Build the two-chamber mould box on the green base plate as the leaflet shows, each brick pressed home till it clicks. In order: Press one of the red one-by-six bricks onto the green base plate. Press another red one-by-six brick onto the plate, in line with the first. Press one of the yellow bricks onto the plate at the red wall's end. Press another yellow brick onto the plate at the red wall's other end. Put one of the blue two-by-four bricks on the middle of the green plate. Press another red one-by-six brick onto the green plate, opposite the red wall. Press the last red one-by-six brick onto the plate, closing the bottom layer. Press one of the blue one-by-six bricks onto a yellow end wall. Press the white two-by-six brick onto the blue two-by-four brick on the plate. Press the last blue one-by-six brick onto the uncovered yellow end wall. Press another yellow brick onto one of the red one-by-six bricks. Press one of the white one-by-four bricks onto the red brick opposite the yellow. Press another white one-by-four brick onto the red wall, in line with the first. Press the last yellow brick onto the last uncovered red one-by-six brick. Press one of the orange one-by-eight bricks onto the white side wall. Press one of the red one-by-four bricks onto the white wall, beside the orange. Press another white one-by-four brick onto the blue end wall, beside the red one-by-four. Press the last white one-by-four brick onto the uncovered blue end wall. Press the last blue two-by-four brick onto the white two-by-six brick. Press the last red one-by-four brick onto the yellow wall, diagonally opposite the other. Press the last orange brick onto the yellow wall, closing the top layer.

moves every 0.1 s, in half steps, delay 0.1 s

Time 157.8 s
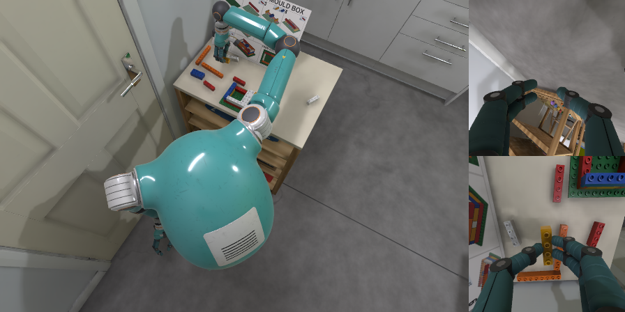C566 R498747478503600496452498412010t500487644i512513646m488514646e561692440 L413900283505566425579543544030t500524646i512477647m488477647e404787321

R562502406495502497500
R557502410493502496500
R548504424
R540504440496502498500
R528506458
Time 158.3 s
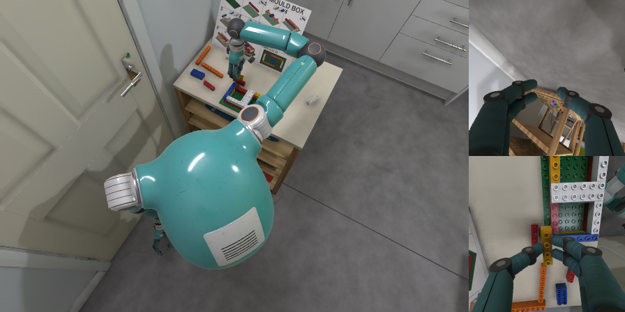C566 R513747454505600493450496413010t500487644i512513646m488514646e578686426 L413900283505566425579543544030t500524646i512477647m488477647e404787321

R516508472
R509510487497500501500
R504510497
R499508502
hold
